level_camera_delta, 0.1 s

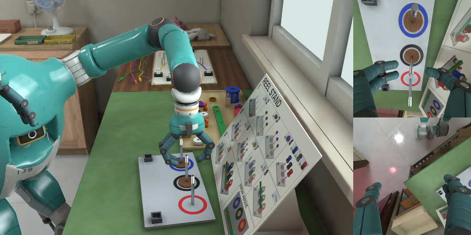R -353 348 617, 0 100 0, 54 0 84, 126, tips 0 -75 146, 12 74 147, -12 74 147. L 19 549 805, 1 100 -4, 99 0 14, 50, tips 0 34 131, 12 -33 133, -12 -33 132. Base. Camera 628, -1 46 89, 100 2 0

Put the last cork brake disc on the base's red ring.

R500500500 L504455509500497500501t500500500i500500500m500500500 B500500500
